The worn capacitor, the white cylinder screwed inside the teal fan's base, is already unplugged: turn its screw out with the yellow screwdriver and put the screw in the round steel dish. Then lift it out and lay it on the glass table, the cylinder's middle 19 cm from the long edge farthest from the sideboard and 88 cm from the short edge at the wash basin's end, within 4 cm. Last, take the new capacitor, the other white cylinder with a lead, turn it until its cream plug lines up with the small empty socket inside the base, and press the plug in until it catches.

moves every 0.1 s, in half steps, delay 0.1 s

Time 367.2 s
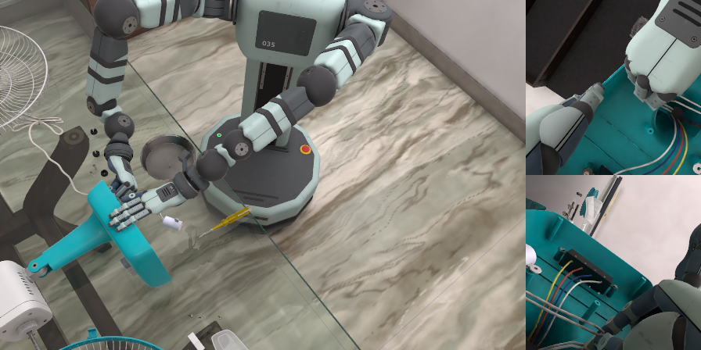C559 R440746367453532418580478445000t514538602i514546605m506538553r492536546e442677446 L461743359462587469575549544026t547413562i522380581m504369583r485377581e553696423

Lm500502502
Li500502502m500503503
hold
Lm500504505
Li500500501m500505505
R486504485 Lm500505505
R489504487 Lm500505505
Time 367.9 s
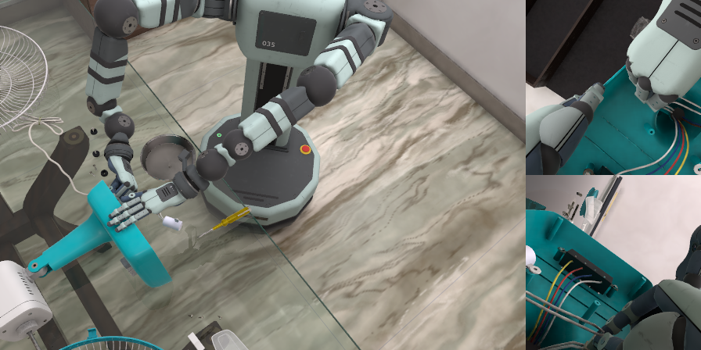C559 R440746367452532418580478445000t514538602i514546605m506538553r492536546e442677446 L461743359462587469575549544026t547413562i522380582m504369583r485378582e553696423

R492504488 Li500502502m499505505
R496502491 Li500503503m499505505
R499502494 Lm499506505
R500502496 Li500501500m499506504
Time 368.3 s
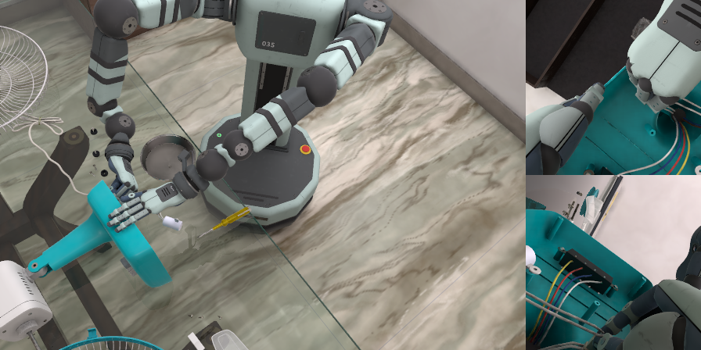C559 R440746367452531418580478445000t514538602i514546605m506538553r492536546e442677446 L461743359461587468575550544025t547413562i522381583m504370584r485379583e554696423

R500502496501500502500 L510556506i500499499m499504503
Lm499503501
Rt503523487i506473484 Lm500501499
Rt503526485i506470482 Lm500499499
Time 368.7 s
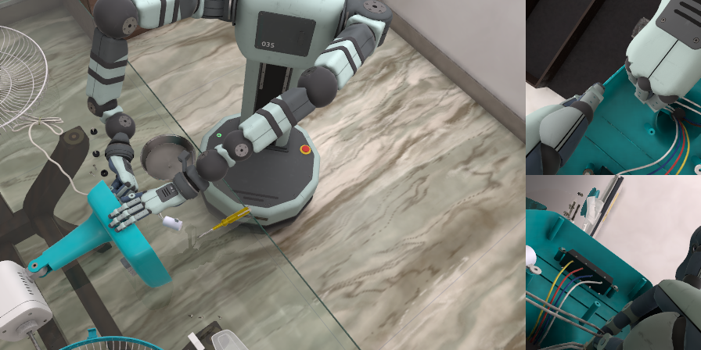C559 R440746367452531418580479445000t514538602i514545605m506538553r492536546e443677446 L461743359461586468575550544024t547413562i523379581m503374587r485378581e554696423

Lm501498499
Lm501497499
Ri506471482
hold
Lm500501501
